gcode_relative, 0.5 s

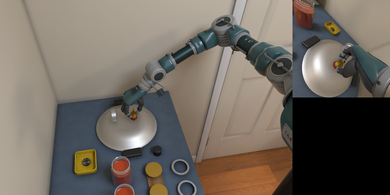R 501 -427 88, 1 2 -100, 98 20 2, 21, tips 14 28 124, 24 65 125, 6 63 124, -10 43 56, -22 42 51. Base. Camera 584 342 944, -13 -70 -70, -98 18 0

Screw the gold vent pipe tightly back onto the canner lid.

G91 G1 X-0.7 Y0.5 Z0.1 A0.0 B0.5 C-31.6 S6.7
